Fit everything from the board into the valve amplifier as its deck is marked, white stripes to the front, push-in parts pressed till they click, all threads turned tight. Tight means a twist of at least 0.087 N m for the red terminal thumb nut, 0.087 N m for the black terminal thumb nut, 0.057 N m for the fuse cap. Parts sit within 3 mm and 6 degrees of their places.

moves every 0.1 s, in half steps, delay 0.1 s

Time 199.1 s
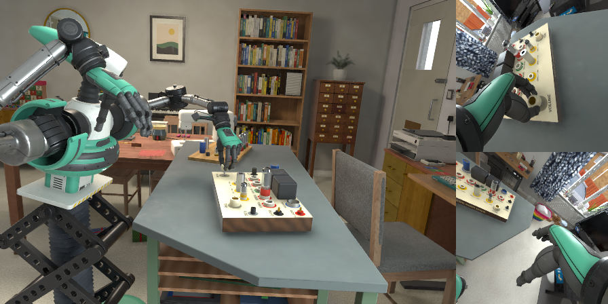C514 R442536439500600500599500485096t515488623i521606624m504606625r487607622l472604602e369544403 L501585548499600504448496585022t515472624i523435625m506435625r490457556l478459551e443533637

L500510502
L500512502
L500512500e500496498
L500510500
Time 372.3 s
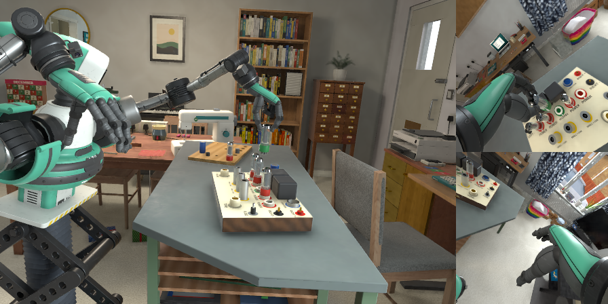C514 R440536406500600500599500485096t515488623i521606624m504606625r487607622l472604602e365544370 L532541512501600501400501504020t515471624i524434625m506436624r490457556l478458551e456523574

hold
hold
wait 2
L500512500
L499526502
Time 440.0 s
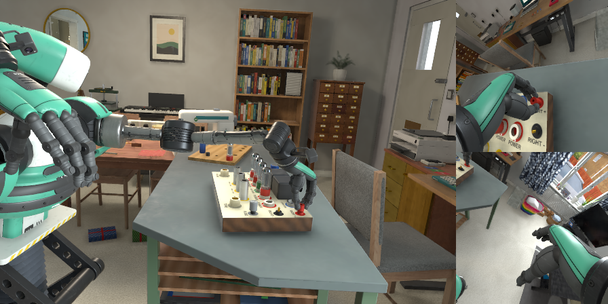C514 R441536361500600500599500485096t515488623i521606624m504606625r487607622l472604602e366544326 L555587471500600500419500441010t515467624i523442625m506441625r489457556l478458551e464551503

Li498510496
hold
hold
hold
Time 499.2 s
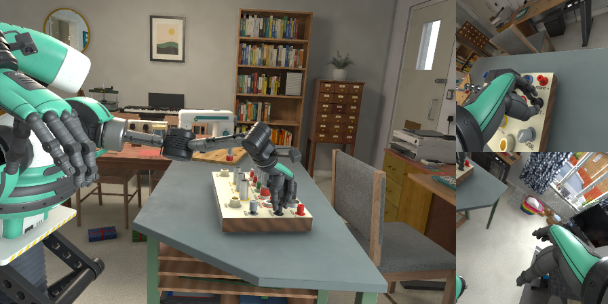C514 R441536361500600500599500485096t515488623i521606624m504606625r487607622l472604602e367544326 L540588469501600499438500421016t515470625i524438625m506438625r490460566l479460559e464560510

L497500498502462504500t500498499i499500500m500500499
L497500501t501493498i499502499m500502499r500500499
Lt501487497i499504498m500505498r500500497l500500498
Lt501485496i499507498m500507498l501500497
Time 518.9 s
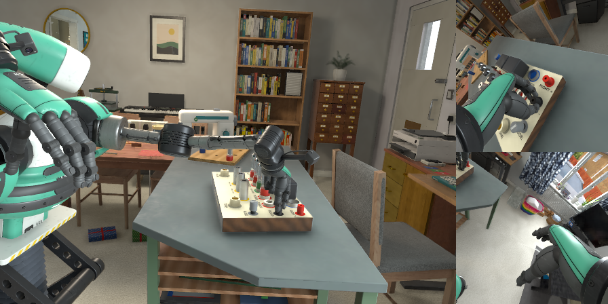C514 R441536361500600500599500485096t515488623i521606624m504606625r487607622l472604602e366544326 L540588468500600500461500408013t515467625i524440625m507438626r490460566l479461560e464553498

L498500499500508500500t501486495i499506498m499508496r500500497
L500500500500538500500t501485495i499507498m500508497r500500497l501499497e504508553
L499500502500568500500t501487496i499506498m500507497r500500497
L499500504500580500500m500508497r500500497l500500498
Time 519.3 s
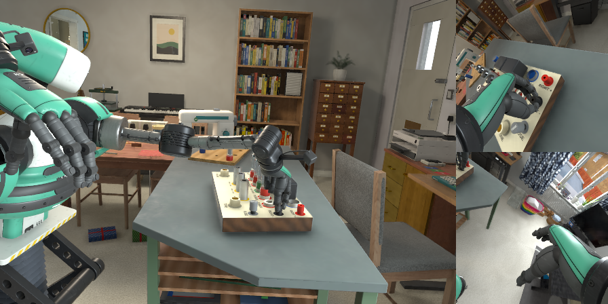C514 R441536361500600500599500485096t515488623i521606624m504606625r487607622l472604602e366544326 L540588468500600500450500413010t515465624i524440625m506439625r490460563l479461556e464554503

L501498503497582501500t501484494i498507497m500509496r500500497l500500498
L502498501497582501500t501482493i498508497m500509496l500500498
L500498500498584499500t501481493m499510496r500499497l500499498e484508576
L500498500498584499500l500499498
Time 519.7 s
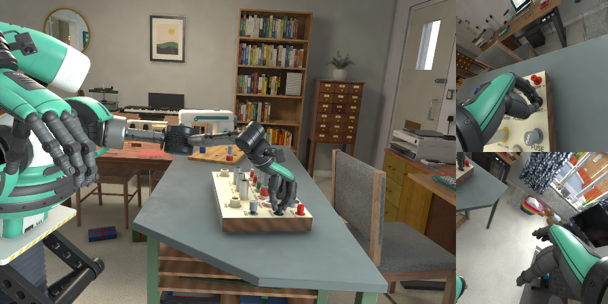C514 R441536361500600500599500485096t515488623i521606624m504606625r487607622l472604602e366544326 L540588468499600500410499456010t515465624i524441625m507440625r490460559l479460554e463558521

L502498501498582499500t502481493
L502498501498582499500
L502498501498582499500r499499499l500499499
L503496499497582498500e492502523
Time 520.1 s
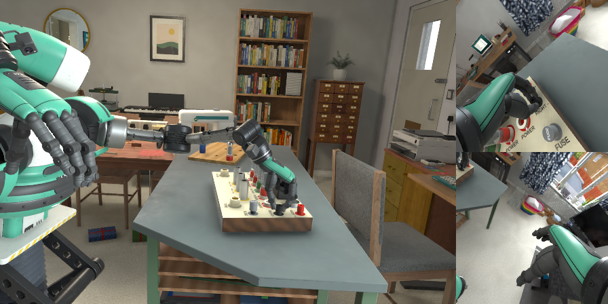C514 R441536361500600500599500485096t515488623i521606624m504606625r487607622l472604602e366544326 L540589469499600501401499515009t514465624i523441625m505440625r490459557l479459552e459560533

L503496499496584499500
L503496499497584501500r500498499
L504496498498582499500
L502496497497582498500
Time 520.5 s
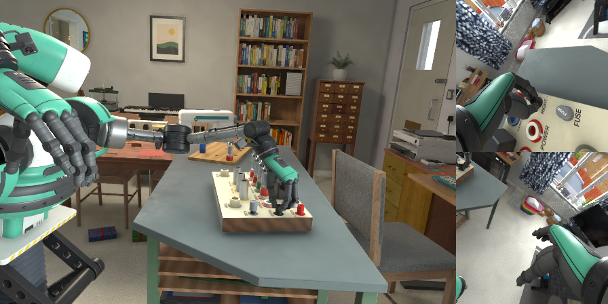C514 R441536361500600500599500485096t515488623i521606624m504606625r487607622l472604602e366544326 L540589469499600501428499569009t515465624i523441625m505441625r490458556l478458551e459561534

L502496497497578498500t501486495i499505498m500506497
L502496497498556499500t500496499i500501500m500502500r500501500
L501496496498532499500t499500500i500499500m500499500
L501496496500516500500t499501500i500498500m500498500
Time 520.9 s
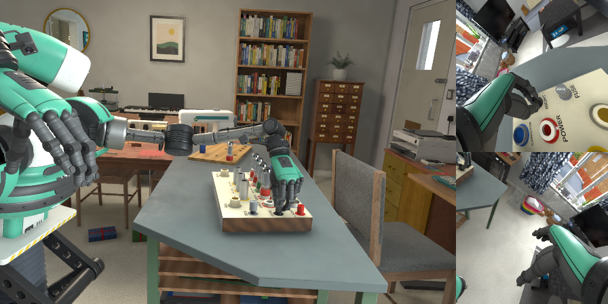C514 R441536361500600500599500485096t515488623i521606624m504606625r487607622l472604602e366544326 L540589469500600500472500596011t515467624i523441625m505441625r490457556l478458551e462559525

L501496498500508500500t499500500i500498500m500497500
L501498498500500500500t500501499i500497500m500497500
L501500498500496500500t500501499m500496500
L500500500500494500500i500499500
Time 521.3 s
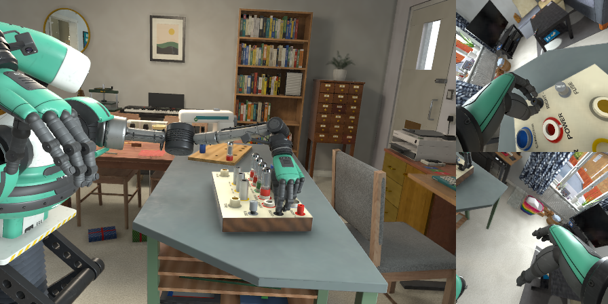C514 R441536361500600500599500485096t515488623i521606624m504606625r487607622l472604602e366544326 L540588468500600500479500598017t515470625i524438625m505438625r490458556l478458551e463557522

L500498500500492500500m500499500
L500498500500492500500
L498500499500484500500
L499500502501448503500e484512549
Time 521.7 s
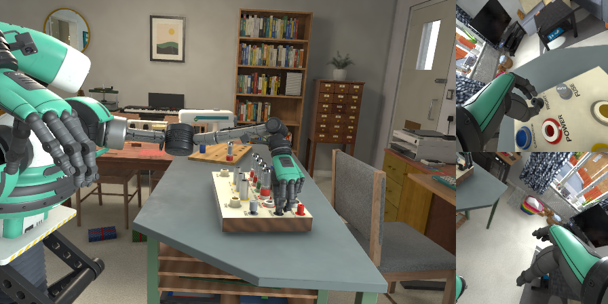C514 R441536361500600500599500485096t515488623i521606624m504606625r487607622l472604602e366544326 L540588468500600500474500597020t515471624i524437625m505436625r490458556l478458551e462558523

L499500502501414503500
L496500502500398500500
L497498501500394500500t500501500i500499500m500499500r500501502l500502502
L498500499500392500500l501503503
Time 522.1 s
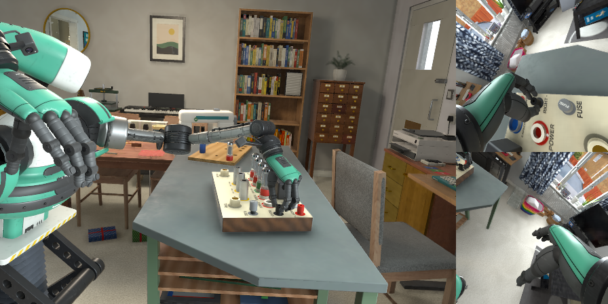C514 R441536361500600500599500485096t515488623i521606624m504606625r487607622l472604602e366544326 L540588469500600500428499570019t515471624i524437625m505436625r490458556l478458551e459560534

L499500497502390501500i500498500m501499500r500501505l501501505
L499500497502390501500r500501504l501500504e519484453
L499498497502388501500i500499501l500500503
L500498500502388501500r500500502
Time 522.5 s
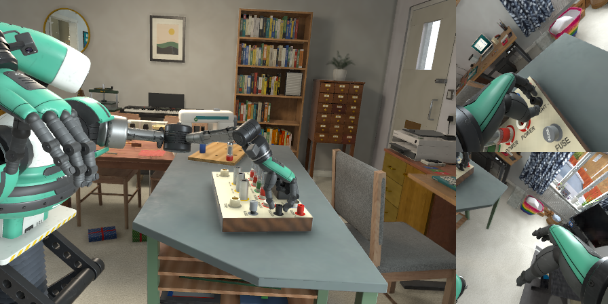C514 R441536361500600500599500485096t515488623i521606624m504606625r487607622l472604602e366544326 L540589469500600500400500498022t515472624i524436625m506435625r490459561l479460556e460559531

L498500499502388501500t500498500i500501500m500502500r500500505l500500503
L498500499502394501500t500495500i500506500m500505500
L497500498502400504500m500505500
L497500498502426504500t500496500i500505500m500505500
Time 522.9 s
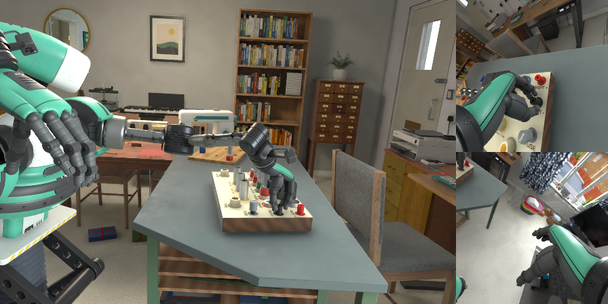C514 R441536361500600500599500485096t515488623i521606624m504606625r487607622l472604602e366544326 L540588469501600499432500426018t515470624i524437625m506437625r490460565l478461559e464556511

L495500497501466503500t501497499i500502499m500502499
L496500499502492501500t502490497i499504498m500505497r500500498l501500498
Lt502484494i498508496m499509495r500500497
Lt501487496i498507498m499507497r500500497l501500497
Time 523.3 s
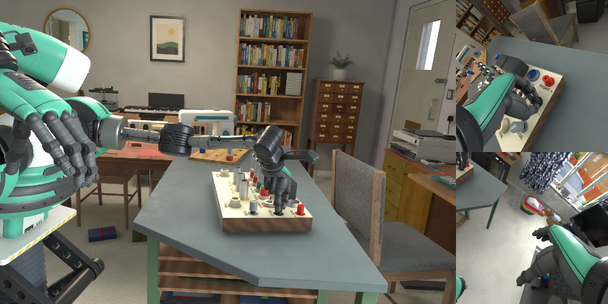C514 R441536361500600500599500485096t515488623i521606624m504606625r487607622l472604602e366544326 L540588468500600500460500408012t515467624i524440625m506439625r490459566l479461559e464553499

L498498499499520502500t500489497i499507498r500500497e502500530
L499498502499554502500t500488496i499508498r500500497l500500498
L499498502498576499500t500490497i499508498r500500497l500500498
L499498502498582499500i499507498r500500497l500500498
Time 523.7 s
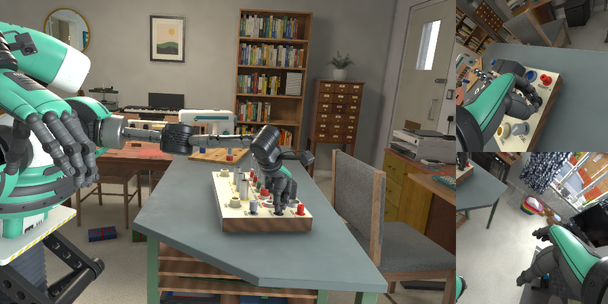C514 R441536361500600500599500485096t515488623i521606624m504606625r487607622l472604602e366544326 L540588468499600500444500417010t515465624i524441625m505440625r490460562l479461556e464554505

L499498502498582499500t500488496i499508497r500500497l500499498e490508587
L500498500498582499500t500485495m500507497l500499498
L500498500498582499500t499483494i498509497r500499498l500499498
L500498500497582501500l500499498
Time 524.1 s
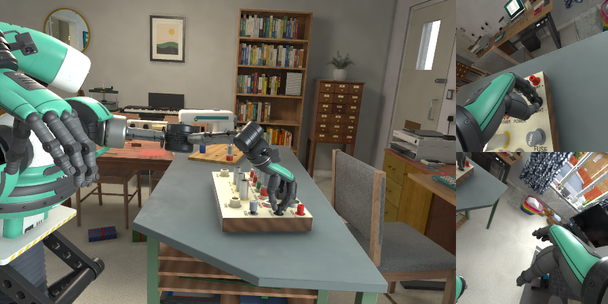C514 R441536361500600500599500485096t515488623i521606624m504606625r487607622l472604602e366544326 L540589469500600500407500464010t517466624i524441625m505441625r490460558l479460553e462557524

L501498498497582501500i498510496r500499498
L501498498498582499500t494484494r499499499l500499499
L501498498498582499500e490502527
L501496498498582499500t491484494r499498499
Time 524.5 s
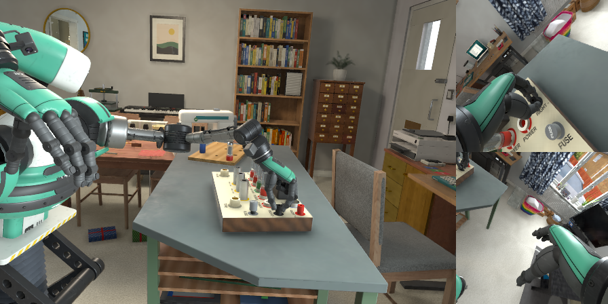C514 R441536361500600500599500485096t515488623i521606624m504606625r487607622l472604602e366544326 L540589469499600500403499523008t521465624i524441625m505443624r490459556l478459551e459560534

L502496497498570499500
L499498497500484500500t487485494i498511496m501502499
hold
hold
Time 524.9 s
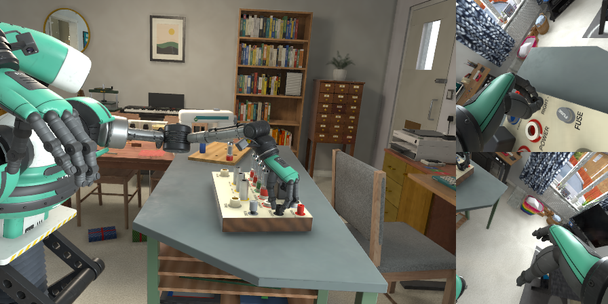C514 R441536361500600500599500485096t515488623i521606624m504606625r487607622l472604602e367544326 L540589469499600500415499552007t524465624i524441625m505445623r490457556l478458551e458560536

L499500497
hold
Lt494489496i499507498m501501499
L499498497t497497499i500502499m500501500
Lt500501500i500499500m500499500
Lt499501500i500499500m500498500
L499494497t499502500i500498500m500497500
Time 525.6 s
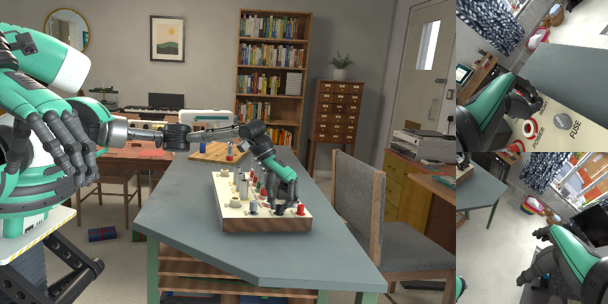C514 R441536361500600500599500485096t515488623i521606624m504606625r487607622l472604602e367544326 L540589469499600500410499544010t523466624i524439625m505444624r490457556l478458551e458560536

L498478499t499502500i500498500m500496500
L498460499t499503500i500497500m500496500
L497440505502498501500m500497500
L495426516502496501500t496502500m501496501r500502504l500502504
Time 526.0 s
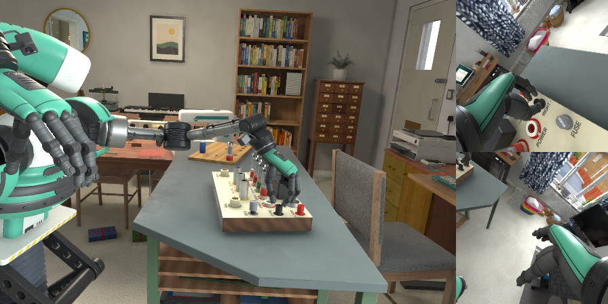C514 R441536361500600500599500485096t515488623i521606624m504606625r487607622l472604602e366544326 L540583469499600500410499544016t522469624i524437625m505439624r490457556l478458551e459558535

L489418536500492500500t495501500i500499500r500501503l500501503
L482420556500486500500t495504500i500496500m501495501r500502507l501502506
L474432576500482500500t496509500i500492500m501491500r500500504l501500503e477472549
L468450592502480501500m500492500r500500504l500500503e465480563
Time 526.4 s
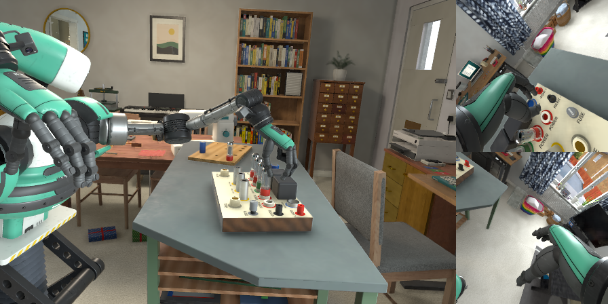C514 R441536361500600500599500485096t515488623i521606624m504606625r487607622l472604602e367544325 L537566477499600500407499537023t517472624i524434625m506434625r490459561l478460556e458552538

L464470601502478501500r500500502l500500502
L463486603500476500500r500500502
L464498606500476500500
L464504606502476501500r500501501l501500501
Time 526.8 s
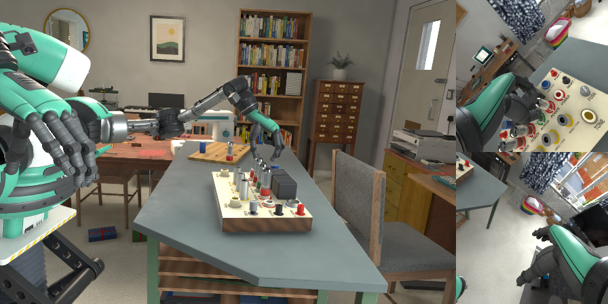C514 R441536361500600500599500485096t515488623i521606624m504606625r487607622l472604602e366544326 L529560499500600500402500521036t515479624i524428625m506428625r490459564l478460558e449550552

L462506604502476501500r500501501
L462506604501476503500
L462506604501476503500r500500501l500501501
L464508606502476501500
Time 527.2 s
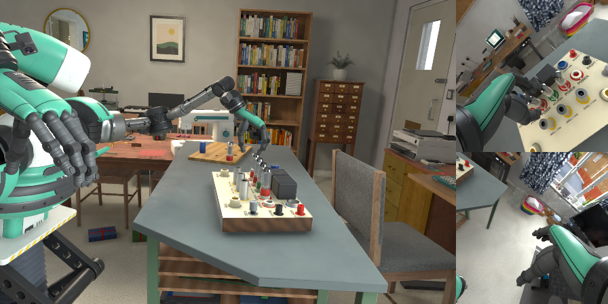C514 R441536361500600500599500485096t515488623i521606624m504606625r487607622l472604602e366544326 L521562521499600500400499503036t515479624i524428625m506428625r490460566l479460559e436550565

L464508606500476500500
L463506603500476500500
L462506604502476501500
L462508604502478501500
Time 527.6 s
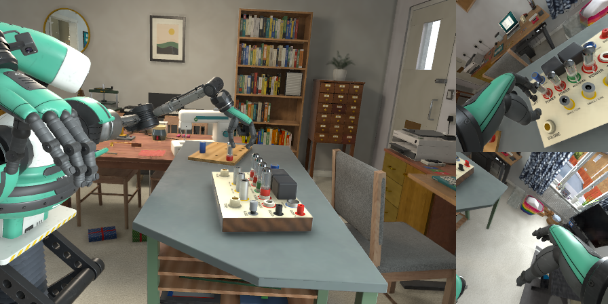C514 R441536361500600500599500485096t515488623i521606624m504606625r487607622l472604602e366544326 L513563544500600500401500485036t515479624i524428625m506428625r490460566l478461560e421549575

L465508604500476500500
L465508604500476500500
L464506606500476500500
L462506604500476500500e446492510
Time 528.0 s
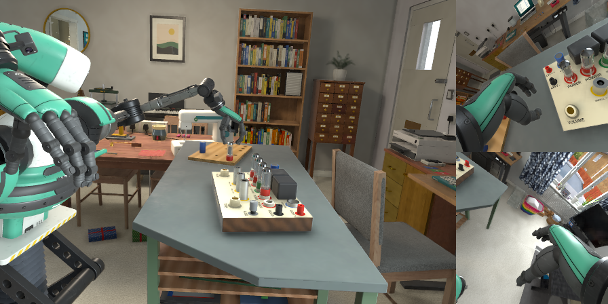C514 R441536361500600500599500485096t515488623i521606624m504606625r487607622l472604602e366544326 L505565567500600500405500468036t515479624i524428625m506428625r490460566l478461560e406546579

L462508604502476501500
L464508606502476501500
L465508604502476501500
L465506604501476498500
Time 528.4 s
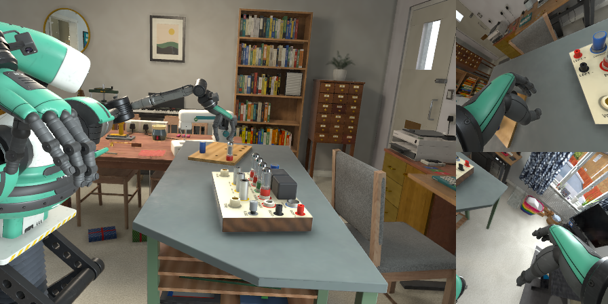C514 R441536361500600500599500485096t515488623i521606624m504606625r487607622l472604602e366544326 L497567589499600500412499452036t515479624i524428625m506428625r490460566l478461560e395544581

L462506604501476498500
L462508604500476500500
L463508603502476501500
L465506604502476501500
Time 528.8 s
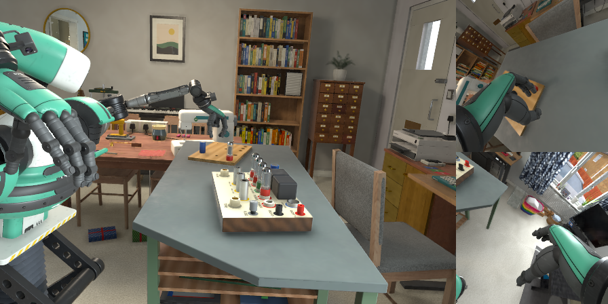C514 R441536361500600500599500485096t515488623i521606624m504606625r487607622l472604602e366544326 L489569612500600500422499437036t515479624i524428625m506428625r490460566l478461560e390542581

L465506604500476500500
L465508604501476498500
L465512604503476499500
L465514604503476499500
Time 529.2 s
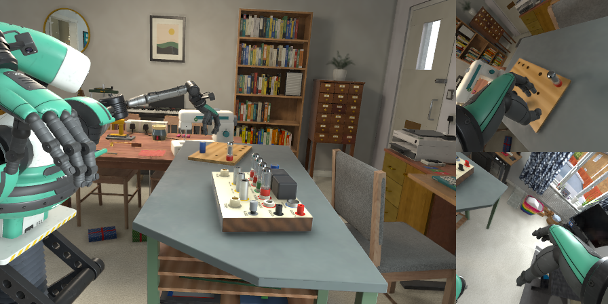C514 R441536361500600500599500485096t515488623i521606624m504606625r487607622l472604602e366544326 L481571634500600500435500424036t515479624i524428625m506428625r490460566l478461560e390542581

L464518601500476500500
L468522596500478500500
L474530579503482499500
L481536557503486499500
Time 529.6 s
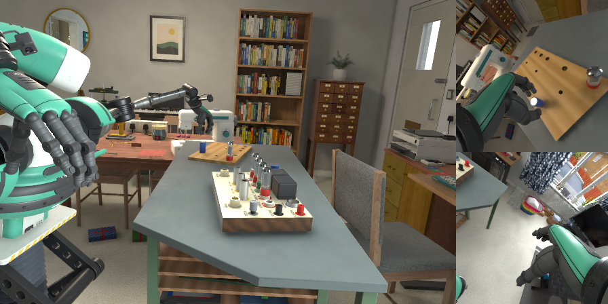C514 R441536361500600500599500485096t515488623i521606624m504606625r487607622l472604602e366544326 L473575655500600499448499414037t515479624i524428625m506427625r490460566l478461560e397543581

L491534532
L496528514
L499516502
L500504500
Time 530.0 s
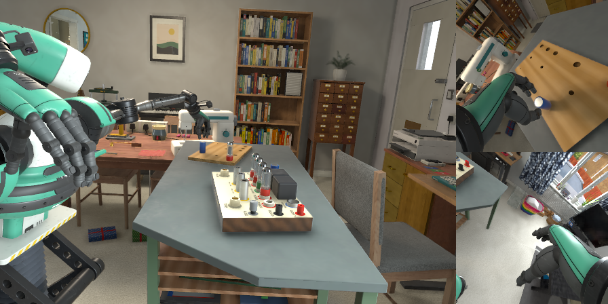C514 R441536361500600500599500485096t515488623i521606624m504606625r487607622l472604602e366544326 L471582661500600500452500412037t515479624i524428625m506427625r490460566l478461560e400545580

hold
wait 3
L500500500
L502500501
hold
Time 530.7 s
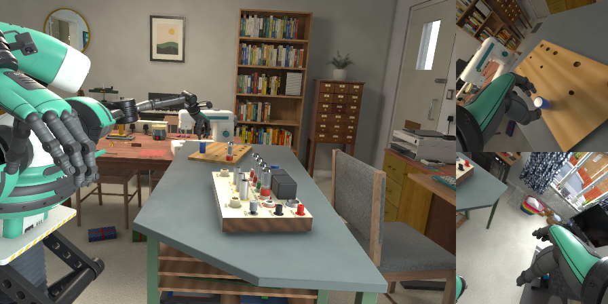C514 R441536361500600500599500485096t515488623i521606624m504606625r487607622l472604602e366544326 L471582661500600500452500412037t515479624i524428625m506427625r490460566l478461560e400545580

hold
hold
L499508502
L498518503
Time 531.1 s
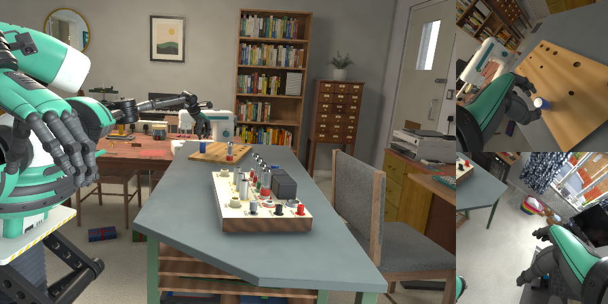C514 R441536361500600500599500485096t515488623i521606624m504606625r487607622l472604602e366544326 L472582661500600500452500412037t515479624i524428625m506427625r490460566l478461560e401545580

L498530503
L499536502t500498500i500502500m501502500
L500530500t500493500i500505500m501507500
L498520499t500490500m500509500
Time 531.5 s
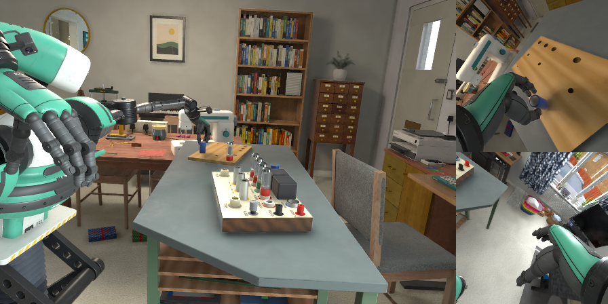C514 R441536361500600500599500485096t515488623i521606624m504606625r487607622l472604602e366544326 L471589662500600500452500412034t515478624i524429625m506429625r490460566l478461560e400545580

L498510499t500497500i500505500m500504500
L500504500t500502500i500505500m500499500
L500506500t501490497i499505499m500505498r500500499l501500499
Lt502475492i498510497m499512496r500500497l501500497
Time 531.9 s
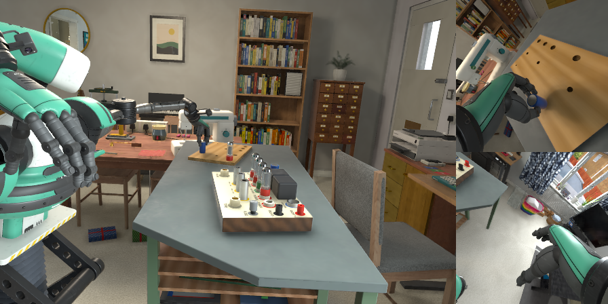C514 R441536361500600500599500485096t515488623i521606624m504606625r487607622l472604602e366544326 L471591662500600500452500412027t515475624i524434626m506433625r490460566l478461560e400545580

Lt504465487i498515495m499516494
Lt503467487i498515495r500500497l501500497
Lt503467487i498516495m500516494r500500497l501499497
hold
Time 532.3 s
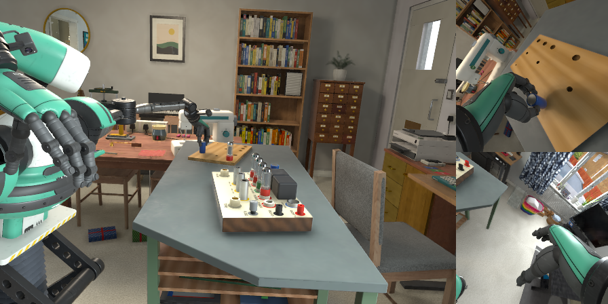C514 R441536361500600500599500485096t515488623i521606624m504606625r487607622l472604602e366544326 L471591662500600500452500412022t515472624i524434625m506435625r490460563l479461556e399545580

L499498502m499516493r500500497l500500498
L500486500t503468487l500500498
L502468497t503470488i497515495m499515493r500499497l500500498
L508446484500502500500t503472489i497514495m500514494l500499498
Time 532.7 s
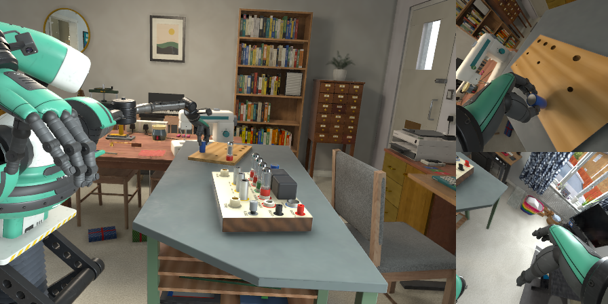C514 R441536361500600500599500485096t515488623i521606624m504606625r487607622l472604602e366544326 L471589662500600500452500412022t515471624i524434625m506435625r490460559l479460553e399545580

L515434467500504500500t503473490r500499498
L525432444500508500500r500499498l500499499e483498501
L534438427500510500500l500499499
L540450414500512500500
